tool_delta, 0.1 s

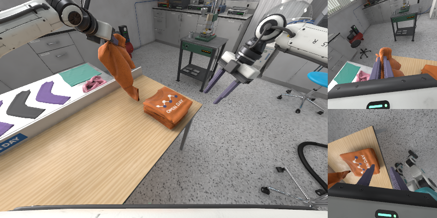R 213 327 365, -34 94 -3, 43 13 -89, 58. L -246 185 607, 7 55 83, 96 20 -21, 10. Base. Head 0 49. Camera 546, 0 75 66, 100 0 0

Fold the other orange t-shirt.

R497507499500496504500 L521483465501503498496 B500500500 E501500
